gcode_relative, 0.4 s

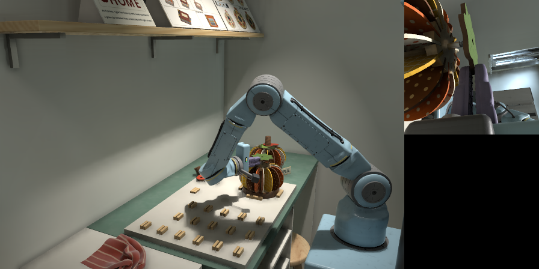R 426 -79 154, -49 -87 -2, -1 -2 100, 4. Base. Camera 47 1084 581, 45 -86 -26, -89 -46 0

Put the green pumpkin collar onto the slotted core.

G91 G1 X-0.1 Y-0.2 Z-8.5 A0.0 B0.0 C0.0 S0.0
